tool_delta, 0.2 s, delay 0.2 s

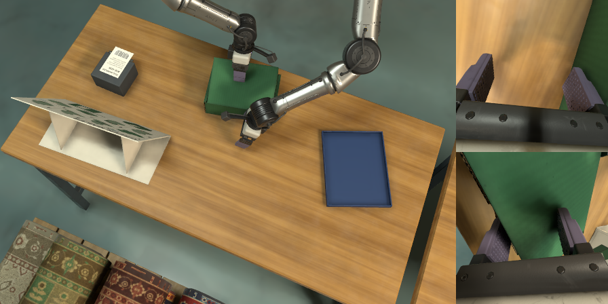R 29 1320 861, -5 97 -24, -20 -24 -95, 63. L 39 1414 679, -33 94 8, 23 0 97, 93. Base. Camera 1449, -1 92 39, 100 1 0

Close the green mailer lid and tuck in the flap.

R500486523484500501520 L500501500500500500501
